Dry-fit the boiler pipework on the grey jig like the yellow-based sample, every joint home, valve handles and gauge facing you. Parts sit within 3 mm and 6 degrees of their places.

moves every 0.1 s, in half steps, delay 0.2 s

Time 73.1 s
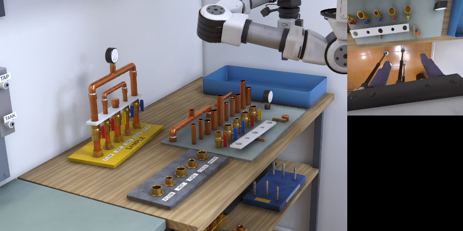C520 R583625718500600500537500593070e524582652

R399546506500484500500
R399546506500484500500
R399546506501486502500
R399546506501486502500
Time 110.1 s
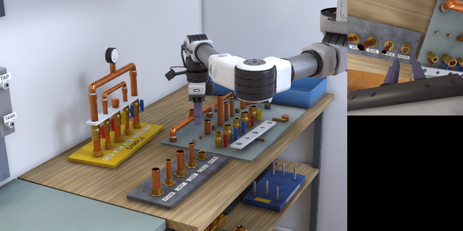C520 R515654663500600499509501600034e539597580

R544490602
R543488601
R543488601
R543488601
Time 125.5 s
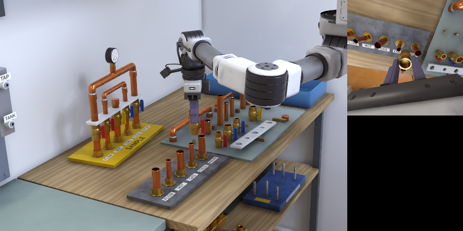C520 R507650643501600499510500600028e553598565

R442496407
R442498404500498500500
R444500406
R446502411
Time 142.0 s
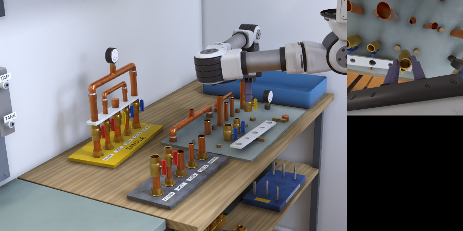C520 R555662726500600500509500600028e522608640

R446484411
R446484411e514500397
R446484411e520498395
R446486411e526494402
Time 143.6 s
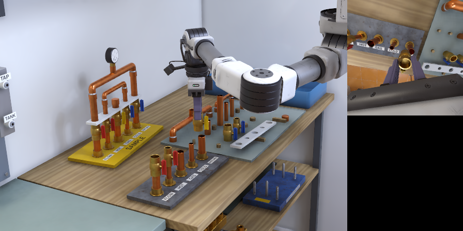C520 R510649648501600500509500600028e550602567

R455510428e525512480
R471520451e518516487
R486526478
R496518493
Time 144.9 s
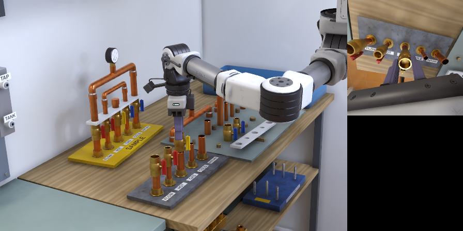C520 R499657630501600500509500600028e557606562

R500518500
R500520500
hold
hold
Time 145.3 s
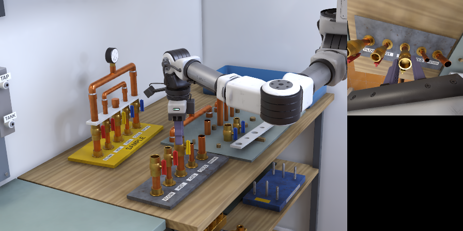C520 R499660630501600500509500600028e558608562

R500506500500502500514
hold
hold
hold
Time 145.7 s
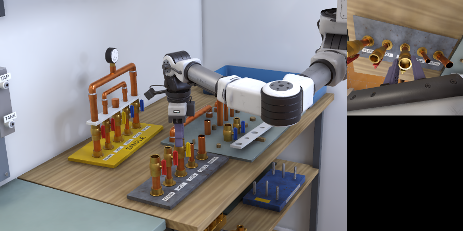C520 R499660630500600500509500600029e558608562

hold
hold
R501496502
R501476502
R502456506
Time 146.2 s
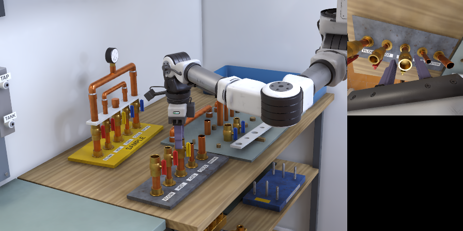C520 R499661630500600500510500600042e558608562

R514450522
R527458543500498500494
R538474565e475496520
R549490580
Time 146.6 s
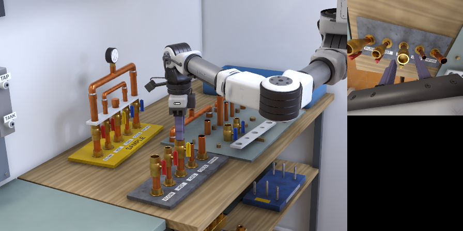C520 R501653633500600500509500600042e555604563

R552504587
R554514589
R554520589
R554522586
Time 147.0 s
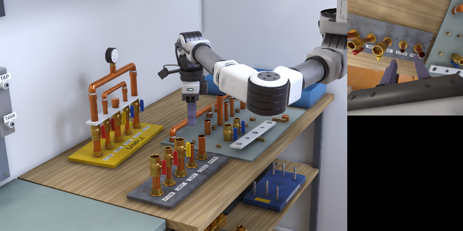C520 R511651650500600499509501600036e547604571

R554524586e455518558
R552524587
R552524587
R551524586
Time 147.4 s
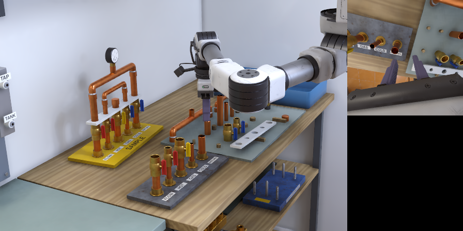C520 R522656669500600499509501600036e537607584

R554524586
R554524586e465520587
R551524586e470524593
R550526584
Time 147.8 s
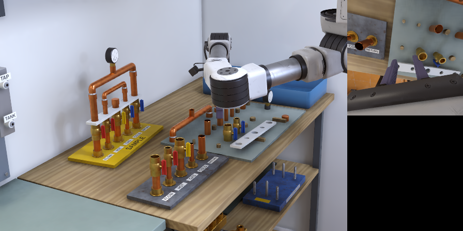C520 R533661688499600499509501600036e528609602

R547528578
R542528567
R525526544502500499500
R511524522
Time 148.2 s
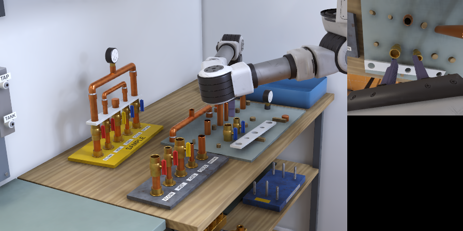C520 R544667706499600499509501600036e523613621

R504514507
hold
hold
R500500500
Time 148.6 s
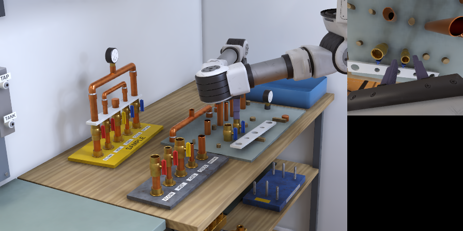C520 R546671710500600499509501600036e523615624

R500504500
R500520500
R500534500
R500526500
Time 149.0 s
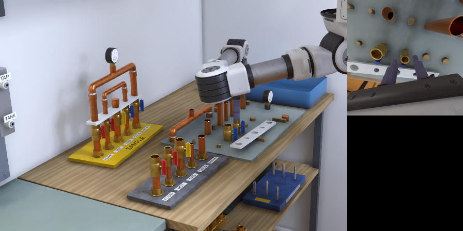C520 R546673710500600499509501600036e524615623

R500510500
hold
R500500500500500500464
hold
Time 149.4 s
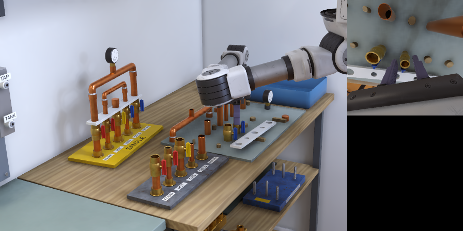C520 R546676710500600499509501600036e524617623

hold
hold
hold
hold
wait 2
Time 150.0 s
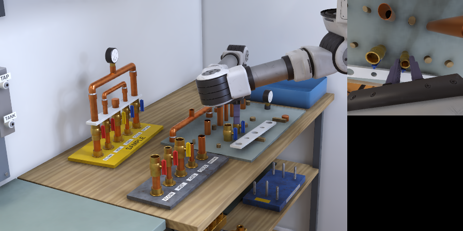C520 R546676710500600499509501600021e524617623

R500496500
R500480500
R499460498e497486500
R496442493e496478493
R492428485e497470487
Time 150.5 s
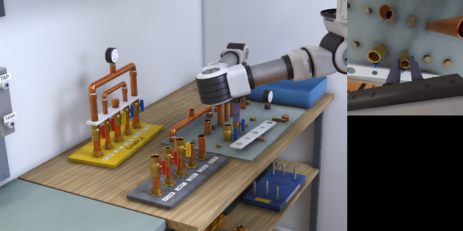C520 R546672710500600499509501600021e523615623

R479426467
R468432448
R459448429
R451462420
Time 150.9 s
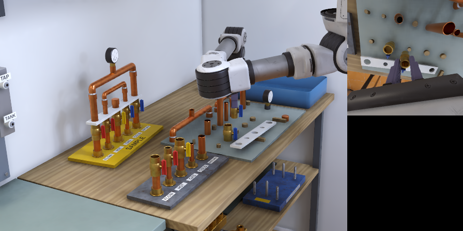C520 R542657703500600500509500600021e524608616

R449476414e529474408
R446484411e534460409
R445490410e542470405
R445494410e545490418
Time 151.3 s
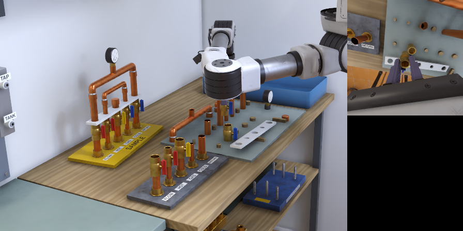C520 R530651682500600499509501600021e530602596

R445496410
R445498410
R443496411
R445498413
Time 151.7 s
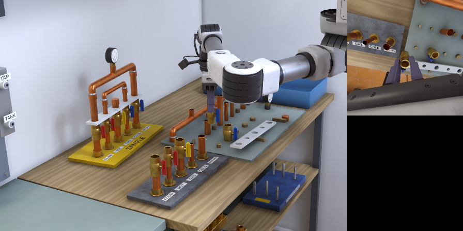C520 R520650665501600500509500600021e540601578

R447502416
R454504423
R468512448
R485516474
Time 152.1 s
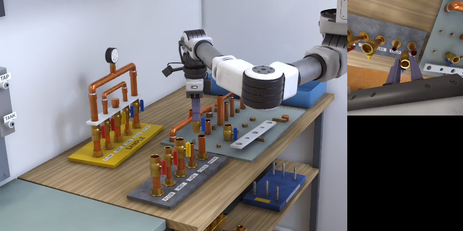C520 R508651646501600500509500600021e550601568

R495512491
hold
hold
hold
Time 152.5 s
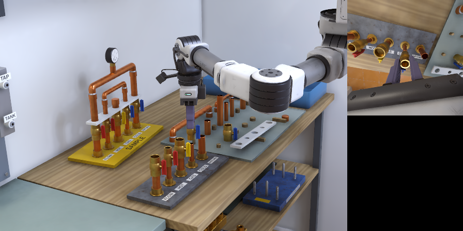C520 R507653644501600500509500600021e552602566

R500508500e502510499
R500518500e500520503
R500518500e500516503
R500514500e502504499
R500514500e502504499
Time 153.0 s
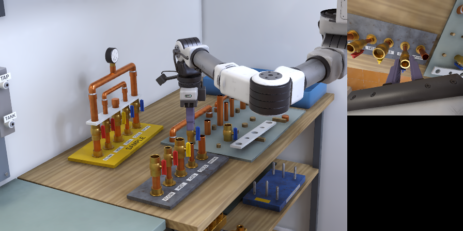C520 R507655644501600500509500600021e552605566

R500516500
R500518500
R500520500
R500512500
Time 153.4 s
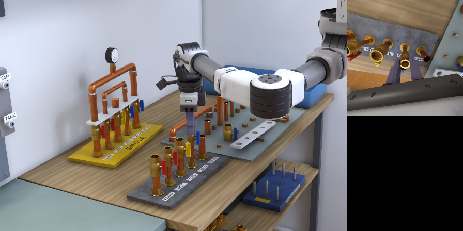C520 R507659644501600500509500600021e552606566

R500504500
hold
hold
R500504500500500500514
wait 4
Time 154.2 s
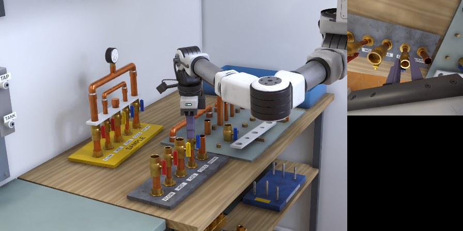C520 R507660644501600500509500600021e552606566

R500502500
R501488502
R501466502
R508454512
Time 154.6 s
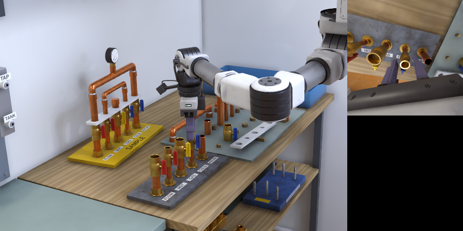C520 R507661644501600500509500600035e552606566

R519456531
R533472556500500500508
R545492575
R553512584e456512550
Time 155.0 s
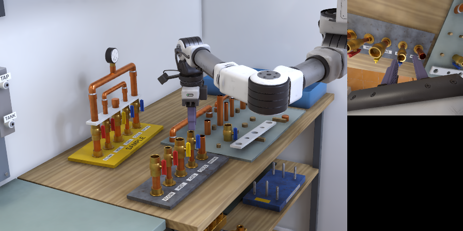C520 R511652650500600500509500600035e548602569

R555524587
R555530587
R551534586
R550536584
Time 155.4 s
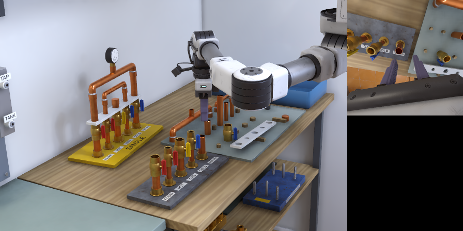C520 R521655667500600499509501600043e538604581

R551538583
R552538580e465528581
R546538574
R535536558
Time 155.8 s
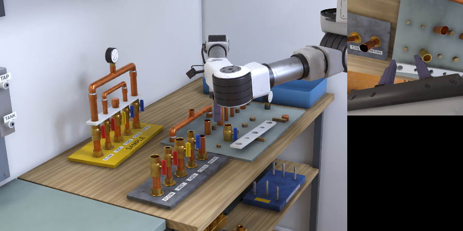C520 R533664687500600499509501600043e529608598

R519532534
R508522515
R503510503
hold
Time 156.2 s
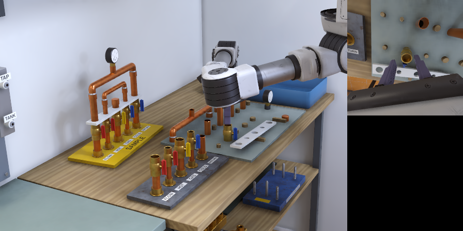C520 R538671695500600499509501600043e527612607

hold
R500500500
R500510500
R500530500
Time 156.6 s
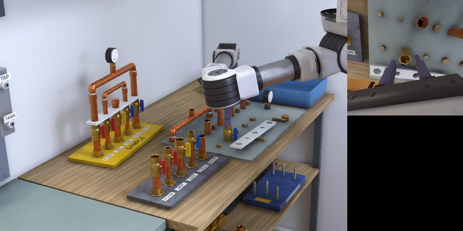C520 R538671695500600499509501600043e527612606

R500534500500500500460
R500518500499500498460
R499504498500500500460
hold
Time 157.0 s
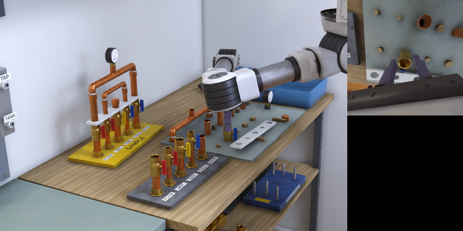C520 R538676696500600499509501600038e527614607

R500500500500500500469
hold
R500490500
R500472500
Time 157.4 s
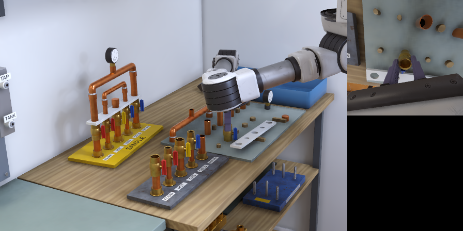C520 R538676695500600499509501600028e527614606

R496454493e499480496
R490442482e502478485
R478440463
R465444442
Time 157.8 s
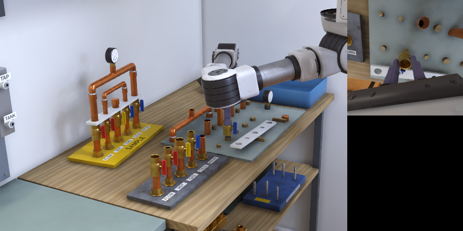C520 R536666693500600499509501600028e527611605

R455452428
R450460422
R450466419e540484425
R449468417e543490430
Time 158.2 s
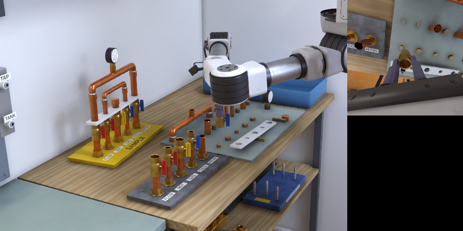C520 R528657679500600500509500600028e533605590

R450472422
R455480428
R465492445
R479504467
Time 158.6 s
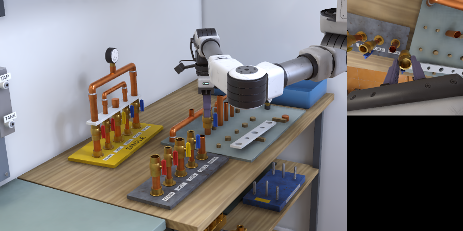C520 R518651662501600500509500600028e542602576

R491510487
hold
R500502500
hold
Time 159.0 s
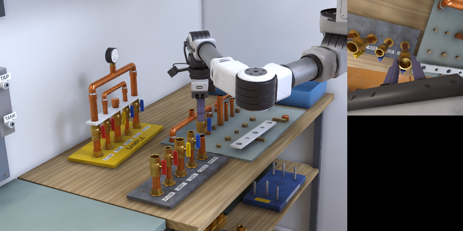C520 R515653658501600499509500600028e544603574

hold
R500508500
R500516500
R500518500
R500514500
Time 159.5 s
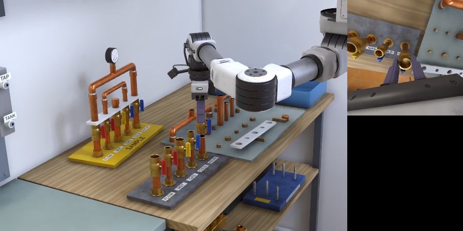C520 R515655658501600500509500600028e545604574

R502514499
R502514499
R500518500
R500520500
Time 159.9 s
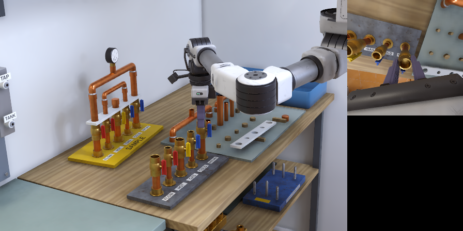C520 R515658658501600499509501600028e545605573

R500512500
hold
R500504500
hold
R500504500500500500514
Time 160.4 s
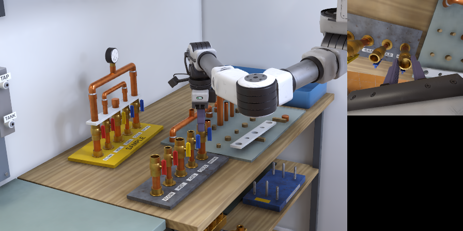C520 R515660658500600500509500600028e545606573

hold
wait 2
R500502500
hold
R500496500
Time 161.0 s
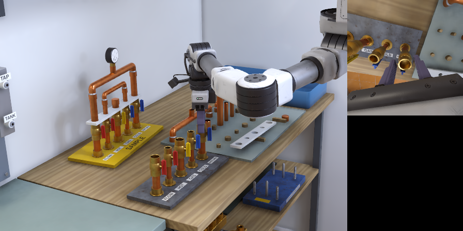C520 R515661658501600500509500600042e545607573

R501476502
R501454507
R508446527
R514450552500500500492e465482542
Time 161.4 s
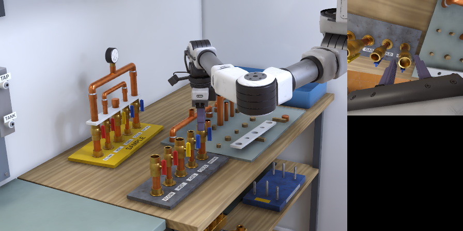C520 R515656658500600500509500600042e544604574

R520466578
R525480595
R527492601
R529502602
